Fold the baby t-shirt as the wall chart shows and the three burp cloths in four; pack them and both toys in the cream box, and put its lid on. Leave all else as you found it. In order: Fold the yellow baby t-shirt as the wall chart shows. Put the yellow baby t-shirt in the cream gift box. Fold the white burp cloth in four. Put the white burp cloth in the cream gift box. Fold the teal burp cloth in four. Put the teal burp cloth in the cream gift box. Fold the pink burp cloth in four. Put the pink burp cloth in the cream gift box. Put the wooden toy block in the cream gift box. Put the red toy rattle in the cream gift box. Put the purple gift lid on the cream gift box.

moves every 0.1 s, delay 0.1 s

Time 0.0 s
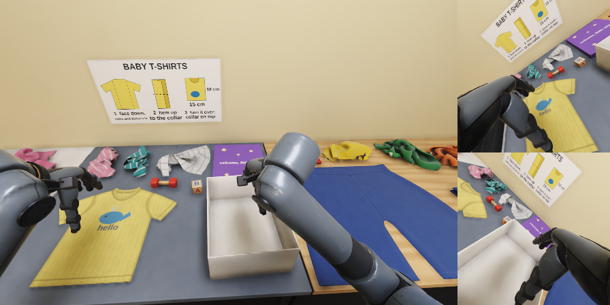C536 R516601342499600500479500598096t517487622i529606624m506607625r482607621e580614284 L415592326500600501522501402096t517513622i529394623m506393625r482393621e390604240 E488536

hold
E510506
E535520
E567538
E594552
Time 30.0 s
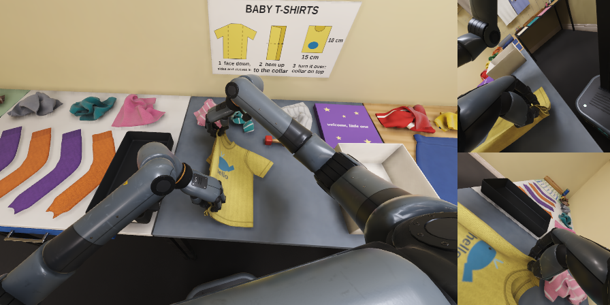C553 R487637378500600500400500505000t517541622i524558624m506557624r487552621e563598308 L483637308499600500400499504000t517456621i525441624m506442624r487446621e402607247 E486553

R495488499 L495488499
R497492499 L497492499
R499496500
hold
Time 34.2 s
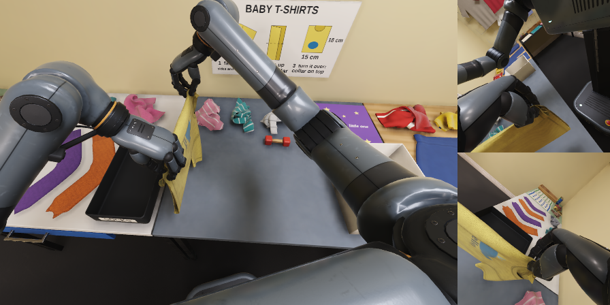C553 R468593378500600500400500504000t517541622i524558624m506557624r487552621e548579321 L464593308499600500400499505000t517456621i525441624m506442624r487446621e388588255 E486553

R515519499 L514519498500500499500
R515520499 L515519498
R516520499 L516519499
R516519499 L516519499
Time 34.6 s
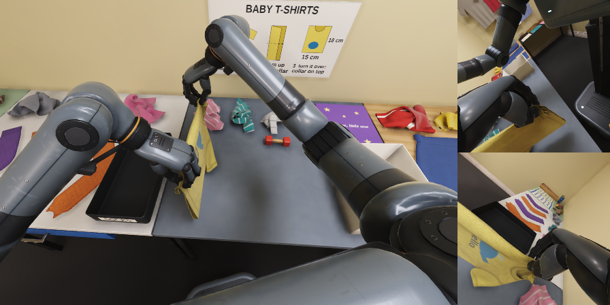C553 R476603377500600500400500504000t517541622i524558624m506557624r487552621e556586318 L472603307500600499400500505000t517456621i525441624m506442624r487446621e392593255 E486553

R516519499 L516519498
R516519499500500501500 L516519498501500501500
R516519499 L516518499
R517518499500500501500 L517517499500500501500
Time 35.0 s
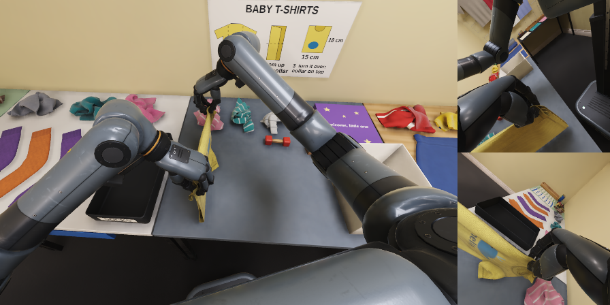C553 R482610377499600500400499504000t517541622i524558624m506557624r487552621e560589315 L478610307499600500400499505000t517456621i525441624m506442624r487446621e394595255 E486553

R517518499500500502500 L518517498500500501500
R517518499 L518517498500500502500
R517518499500500501500 L517518499
R517518499500500502500 L517518499501500501500
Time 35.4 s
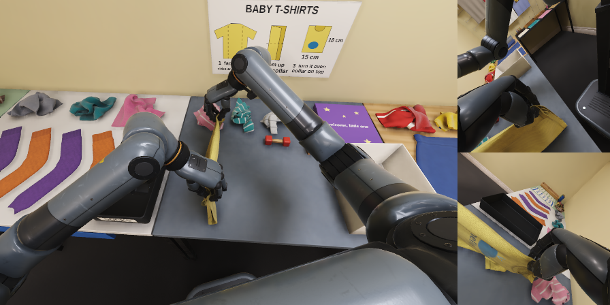C553 R489618377497600500400497505000t517541622i524558624m506557624r487552621e565594311 L485618307497600499400497505000t517456621i525441624m506442624r487446621e398598257 E486553

R517518499 L517518498501500502500
R518517499500500501500 L517517498
R517518499500500502500i499482493 L517517498500500501500
R517519499500500502500 L517517499500500501500
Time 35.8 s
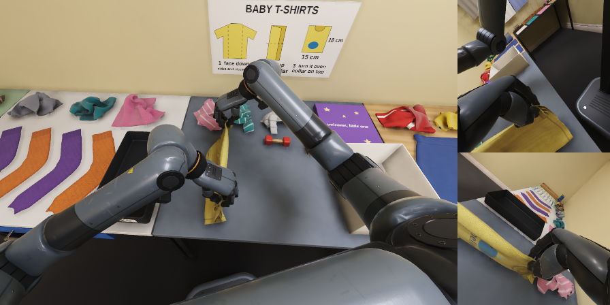C553 R497626376495600500400495505000t517541622i524558624m506557624r487552621e570597306 L493626306494600500400494505000t517456621i525441624m506442624r487446621e402600260 E486553

R517518499500500501500 L517517499500500502500
R517517499500500502500t504528486m500490496 L517518499
R517518499500500502500 L517518498501500502500
R517519499500500502500i498482492 L517518498501500503500
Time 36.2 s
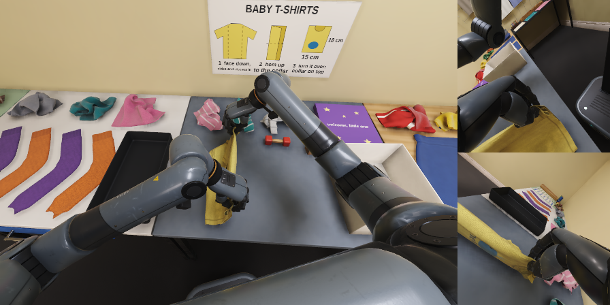C553 R504634376491600500400491505000t517541622i524558624m506557624r487552621e574600302 L500634306491600500400492505000t517456621i525441624m506442624r487446621e407603262 E486553

R516519499500500503500r500499500 L517519498501500503500e516507503
R516520499500500504500m500489495 L516519499500500503500e516507503
R516519499500500504500 L516519499500500503500
R517519499500500503500 L516518499501500503500
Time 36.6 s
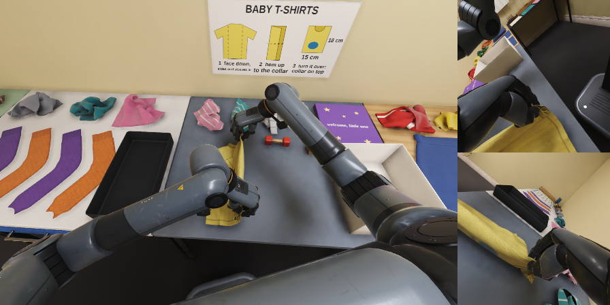C553 R511642376487599500401487505000t517541622i524558624m506557624r487551621e577602298 L507642306487599500401487505000t517456621i525441624m506442624r487446621e414606264 E486553

R517519499500500503500 L517518498501501503500
R517518499501500503500 L517518498500500503500
R517517499501500504500i498481492 L517518499500500503500
R518517499500500504500 L518517499501500504500
